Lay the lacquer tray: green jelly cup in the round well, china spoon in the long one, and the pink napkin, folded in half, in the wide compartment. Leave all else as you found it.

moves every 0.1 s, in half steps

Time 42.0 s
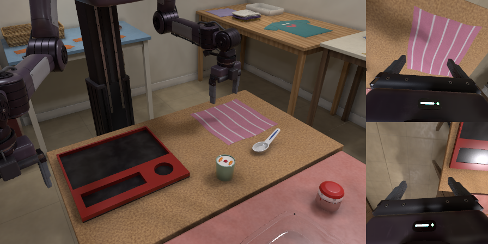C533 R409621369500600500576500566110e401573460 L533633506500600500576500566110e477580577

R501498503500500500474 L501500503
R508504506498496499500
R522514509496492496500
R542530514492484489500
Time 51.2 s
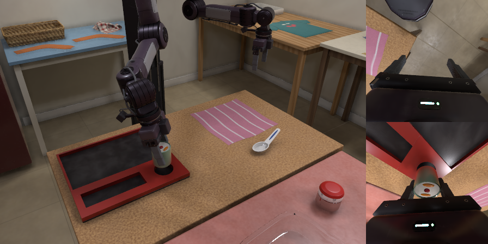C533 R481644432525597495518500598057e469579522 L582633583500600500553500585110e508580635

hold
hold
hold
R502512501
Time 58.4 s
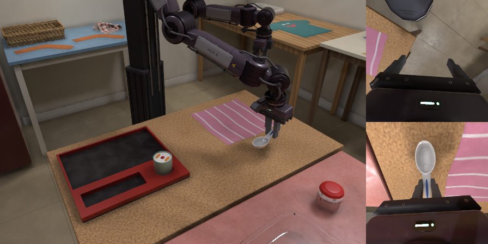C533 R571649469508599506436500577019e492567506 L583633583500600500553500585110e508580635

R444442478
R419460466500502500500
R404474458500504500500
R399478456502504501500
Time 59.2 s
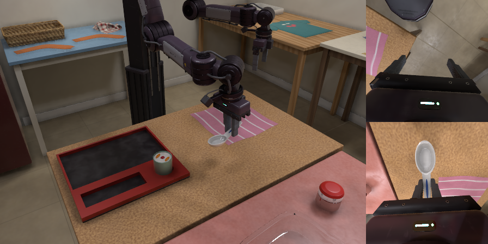C533 R531636451509599506439501580019e474577516 L582633583500600500553500585110e508580635

R402480459502504501500
R401484457
R401490457500502500500
R401494457499504502500
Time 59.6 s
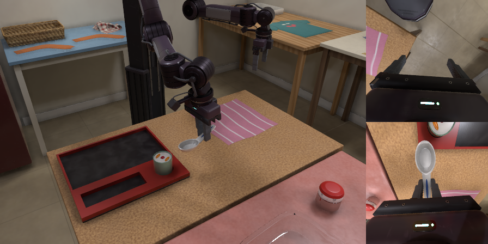C533 R509633441509599506441500581019e473578517 L582633583500600500553500585110e508580635

R401496457499504502500
R401498457
R401498457500504500500
R401498457
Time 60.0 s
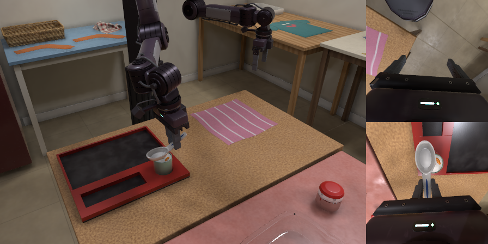C533 R487633431509599506444500583019e470577512 L582633583500600500553500585110e508580635

R401498457499504502500
R401496457
R400498458498502499500
R400500458498504499500
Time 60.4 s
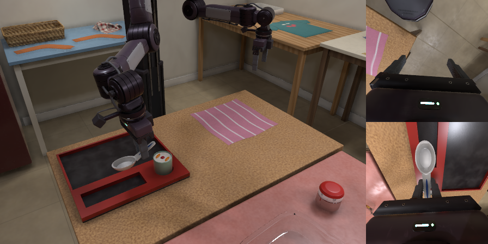C533 R465634421509599506445500584019e463575503 L582633583500600500553500585110e508580635

R412514462
R429538471499502502500
R453552483499504502500
R480546495
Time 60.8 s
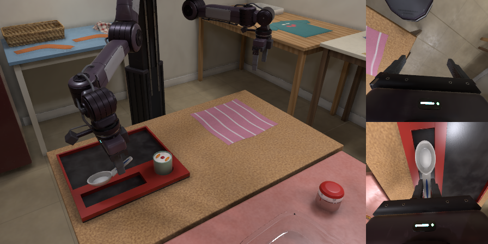C533 R451641415509599506447500585019e450572495 L582633583500600500553500585110e508580635

R497530501
hold
hold
hold
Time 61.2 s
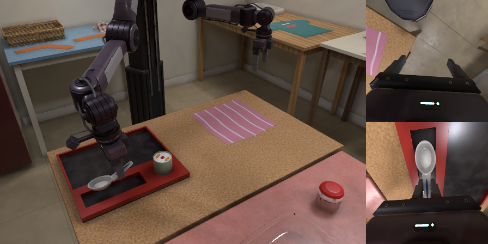C533 R451645415508600505448500585019e448571495 L582633583500600500553500585110e508580634

hold
hold
R502514505500498500500
R504528506500494500500
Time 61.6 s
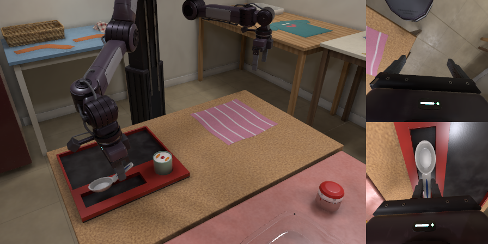C533 R452648415508599506446500584019e447571495 L582633583500600500553500585110e508580635

R503530508
R502528505498498499500
R500524504498498499500
R499520502
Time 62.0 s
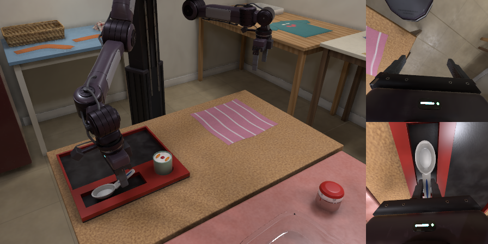C533 R452654415509599506444500583019e445570494 L582633583500600500553500585110e508580635

R499512502
hold
hold
hold
R500500504500500500514
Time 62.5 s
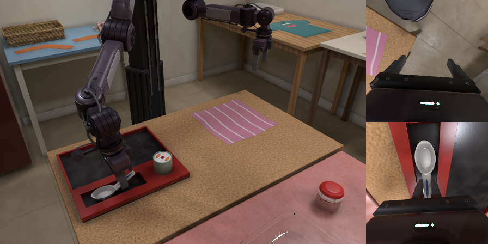C533 R452655415508600505444500583019e445570493 L582633583500600500553500585110e508580635

hold
hold
hold
R501498503
hold
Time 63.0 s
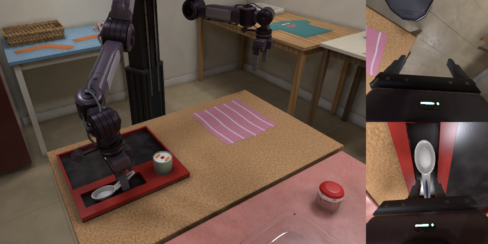C533 R452656415508600505444500583033e445570494 L582633583500600500553500585110e508580635

R499488502 L498500499500504500460
R497470501 L496502489500512500460
R497450501e516508508 L494504477497524496460
R499430502e529510510 L491506464492536489500
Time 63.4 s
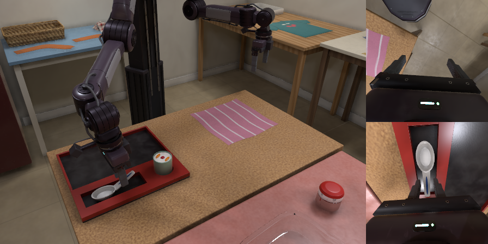C533 R451650415508600505444500583033e446571495 L582633580501600500561500579110e508580634

R514430521500500500519 L491508455488544483500
R537446550 L492508449484548474460
R558466572501502503500 L492508449484548474467
R567482581 L488508449491548482500
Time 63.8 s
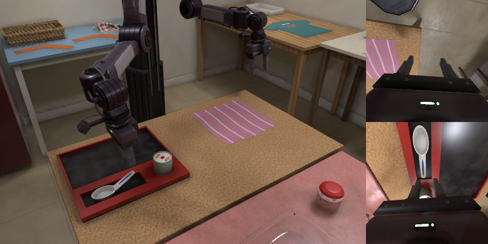C533 R459638424508600505445500584033e458576505 L580635569515598487584494553070e505579637

R572494583499500502500 L488510449498550490500
R572500583499500502500 L487510451506550496500
R570502583501502503500 L482508451512548499500
R570500583499502502500 L481508453511548501500
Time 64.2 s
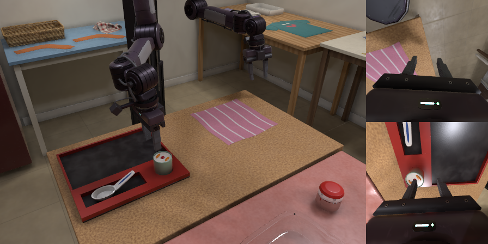C533 R473637440506600504446500584052e466580523 L577638558515598485597489522052e511580635

R572500583499500502500 L483510453510548503500
R571502585499500502500 L482510455510550503500
R570508583499502502500 L483508453511550501500
R569512580499502502500 L483508453511548501500
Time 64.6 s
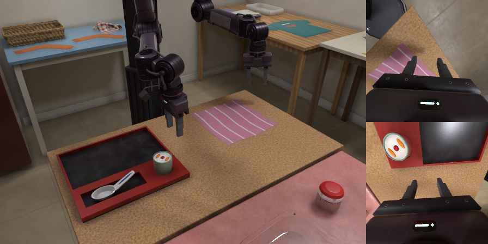C533 R491638460504600502447500585052e462580539 L573640546508599490597490478052e519581627

R569514580 L483508453510548503500
R569514580499500502500 L484508452508548502500
R569514582 L484508452508550502500
R569516582499502502500 L483508453507550504500
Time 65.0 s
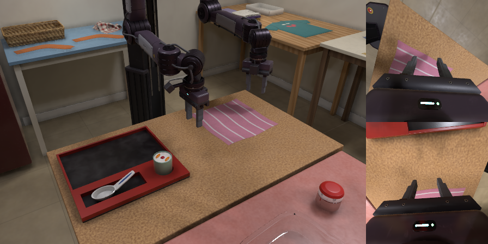C533 R507641478502600501447500585052e450580542 L570643535503600496582495443052e526580617

R566514578 L484508456505548503500
R561514574499500502500 L486508457505544503500
R552512562 L488506462504538502500
R537508546500500500500 L491502473502528501500
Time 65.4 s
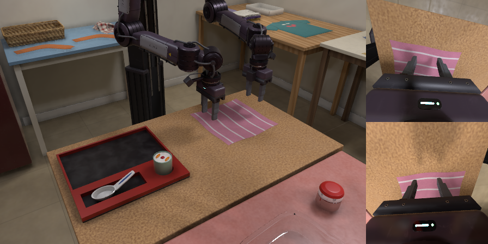C533 R520645494500600500448500585052e445580536 L567645525500600499558499418052e532577606

R522502527 L493502487502516501500
R507500513 L496500496500506500500
hold
hold
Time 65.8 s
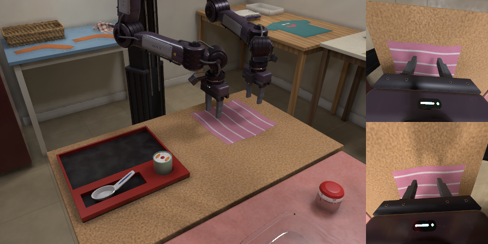C533 R523645497500600500448500585052e445580535 L566645523500600500552500414052e533576604

hold
hold
L500498504
R502498501
L500498504
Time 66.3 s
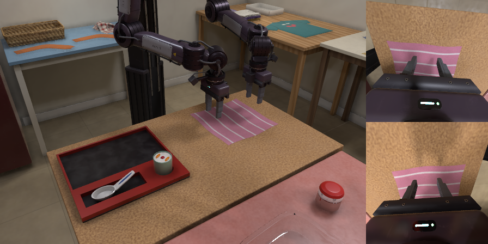C533 R524645497500600501448500585052e445580535 L566645523500600500552500414052e533576604

hold
L498498504
hold
R499502502 L499500502
R498512504 L498512504
